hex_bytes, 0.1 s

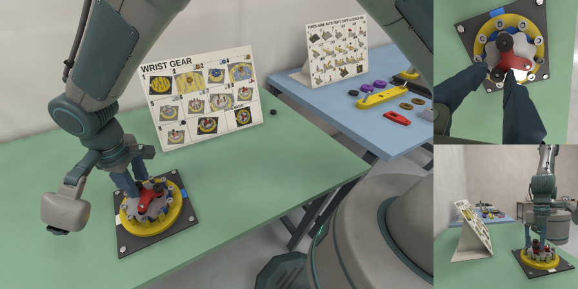R -227 421 277, -1 100 0, -14 0 -99, 36. Camera 499, -2 69 72, 100 4 0

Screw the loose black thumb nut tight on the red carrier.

82B7FC80580D8035529A7
